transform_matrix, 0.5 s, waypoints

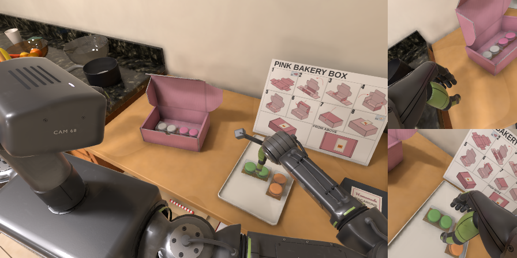R 435 -285 91, 0 15 -99, 100 -6 -1, 66, tips 15 6 124, 21 87 125, 4 87 125, -12 88 122, -28 90 109. L 427 344 144, -2 -19 -98, -99 16 -1, 23, tips 15 -27 124, 21 -66 125, 4 -66 125, -13 -67 121, -28 -69 109. Base. Camera -79 -308 714, 64 33 -69, 40 -92 -7
right matrix: 0.064 0.998 -0.003 0.435 0.986 -0.063 0.155 -0.285 0.154 -0.013 -0.988 0.091; gripper: 0.066; thumb: 0.015 0.006 0.124; index: 0.021 0.087 0.125; middle: 0.004 0.087 0.125; ring: -0.012 0.088 0.122; little: -0.028 0.090 0.109
left matrix: -0.154 -0.988 -0.024 0.427 -0.968 0.156 -0.194 0.344 0.196 -0.006 -0.981 0.144; gripper: 0.023; thumb: 0.015 -0.027 0.124; index: 0.021 -0.066 0.125; middle: 0.004 -0.066 0.125; ring: -0.013 -0.067 0.121; little: -0.028 -0.069 0.109
base: 0.000 0.000 0.000

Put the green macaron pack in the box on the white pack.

right matrix: 0.063 0.998 0.007 0.446 0.987 -0.063 0.148 -0.266 0.148 -0.003 -0.989 0.054; index: 0.021 0.086 0.125; middle: 0.004 0.088 0.125; little: -0.028 0.089 0.109
left matrix: -0.154 -0.988 -0.025 0.427 -0.968 0.156 -0.196 0.344 0.197 -0.006 -0.980 0.144; gripper: 0.024; middle: 0.004 -0.067 0.126
